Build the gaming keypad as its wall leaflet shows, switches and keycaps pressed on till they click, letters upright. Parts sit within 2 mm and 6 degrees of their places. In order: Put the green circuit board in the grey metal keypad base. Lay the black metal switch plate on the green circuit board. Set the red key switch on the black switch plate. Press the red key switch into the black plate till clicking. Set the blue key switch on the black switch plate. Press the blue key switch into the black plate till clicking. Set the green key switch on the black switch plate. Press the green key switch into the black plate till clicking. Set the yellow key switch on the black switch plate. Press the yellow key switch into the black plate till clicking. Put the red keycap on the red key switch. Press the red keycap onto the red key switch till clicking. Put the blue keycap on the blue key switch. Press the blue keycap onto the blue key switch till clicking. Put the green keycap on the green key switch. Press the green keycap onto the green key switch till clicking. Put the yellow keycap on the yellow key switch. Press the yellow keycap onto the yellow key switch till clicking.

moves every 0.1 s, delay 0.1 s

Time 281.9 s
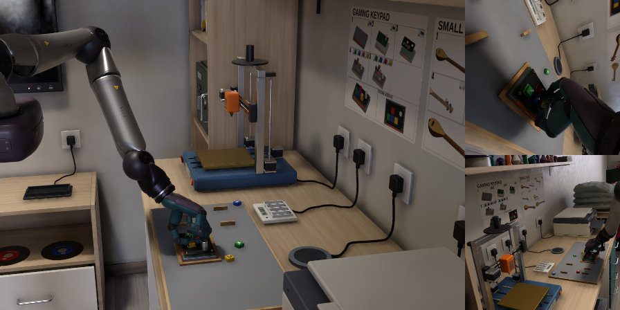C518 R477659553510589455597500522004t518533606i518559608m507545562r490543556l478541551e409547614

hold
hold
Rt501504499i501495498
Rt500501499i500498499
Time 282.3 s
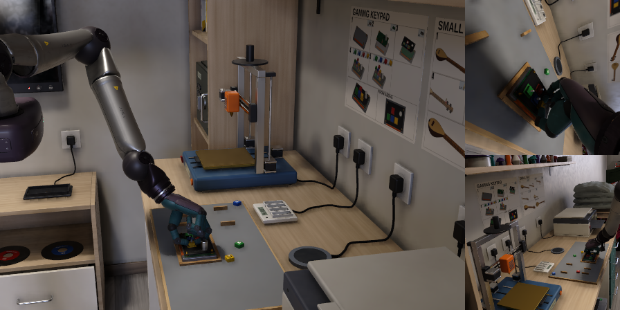C518 R477659553510589455597500522004t518533606i518560608m507545562r490543556l478541551e409547614

Rt500499500i500501500
Rt500496500i500503500
Rt500495500i500505500
hold
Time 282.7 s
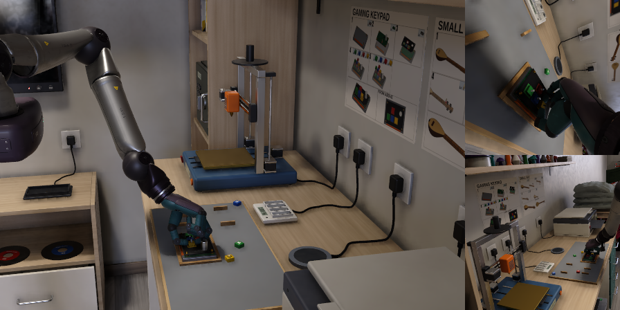C518 R476660553510589455597500522008t518530606i518561607m507545562r490543556l478541551e409547614

Ri499504501
hold
R499499498t500499501
R499490498i499502502
R497482498
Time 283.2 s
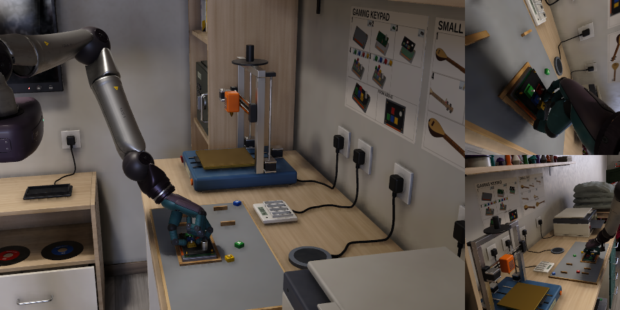C518 R476659553510589455597500522012t518528606i517565608m507545562r490543556l478541551e409546614

R490482496t500501500i500501500m500499503r500499502l500499502
R483489495m500498507r501497503l500499504
R484499495m500498507r500498506l500499503
R490506497m500499507r500499504l501499505
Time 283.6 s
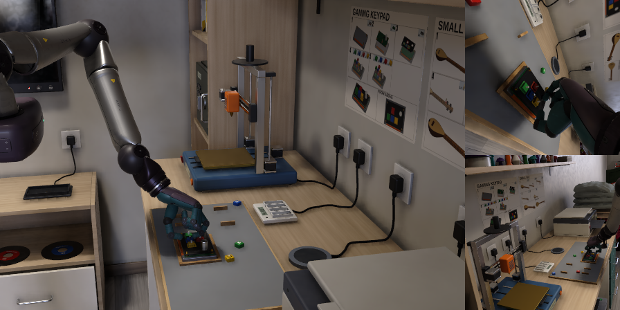C518 R473655552510589455597500522011t518528606i517566608m507543568r490540559l478540554e407543614

R496512498m499501505r500500503
R498514499r500500502l501499504e495518502
R498513499i500500501m500501502r500500502l500500502e497516503
Rm500500501r500500502
